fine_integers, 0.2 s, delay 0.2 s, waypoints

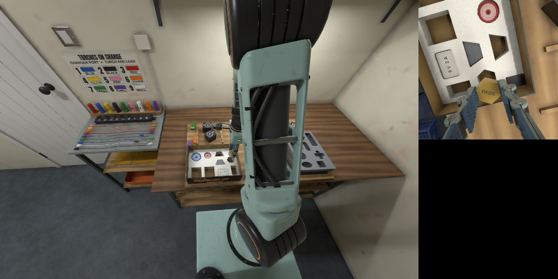R 390 -19 124, 0 0 -100, 100 0 0, 35. Base. Camera -6 130 724, 63 -4 -78, -7 -100 0
38969,-1915,12419,22196,22188,-22,3503,0,0,0

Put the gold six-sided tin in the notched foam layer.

38803,-1766,8396,22371,22127,-41,2682,-8,5,0
